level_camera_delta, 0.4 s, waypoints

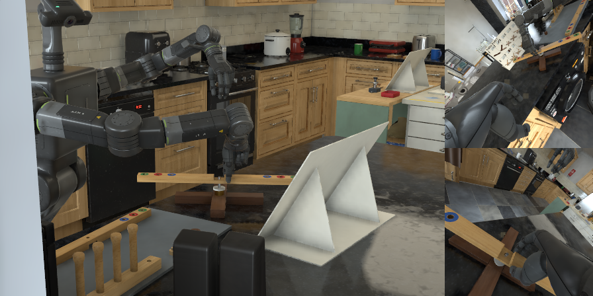R 23 544 1745, -5 100 2, 3 -2 100, 24, tips 15 26 124, 24 65 126, 6 65 125, -10 43 56, -22 42 51. L -12 375 2185, 0 100 -1, -49 1 87, 49, tips 15 -15 124, 24 -79 125, 7 -79 126, -10 -40 66, -21 -39 59. Camera 625, 0 25 97, 100 -1 0

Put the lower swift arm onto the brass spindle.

R500510500500500500485t503531489i498483494m499487494r500499500l500500500 L500500500500500500501t500501500i500500500r500500500l500500500
